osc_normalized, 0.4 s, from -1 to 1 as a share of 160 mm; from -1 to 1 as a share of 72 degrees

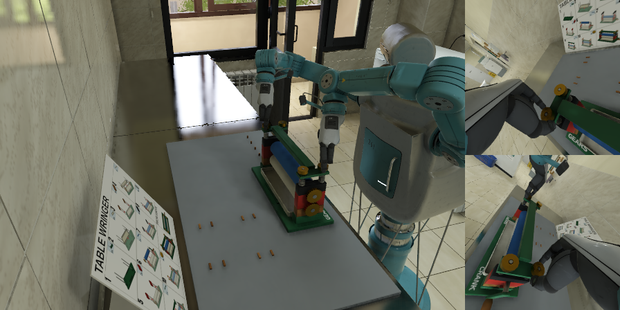R 510 -153 212, 0 0 -100, 44 90 0, 17, tips 14 25 124, 15 70 125, 7 43 67. L 451 148 213, 0 0 -100, -43 -90 0, 17, tips 16 -25 124, 15 -69 125, 7 -43 67. Base. Camera 889 865 713, -21 -84 -50, -97 25 -2

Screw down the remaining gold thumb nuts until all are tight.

[-0.002, -0.002, 0.004, 0.001, 0.001, 0.440, 0.74, 0.010, 0.012, 0.000, 0.002, -0.019, 0.001, -0.006, -0.001, 0.037, -0.002, -0.005, 0.000, -0.003, 0.001, 0.438, 0.75, -0.003, -0.020, 0.000, 0.000, 0.011, 0.000, 0.000, 0.001, 0.031, 0.000, 0.000, 0.000]
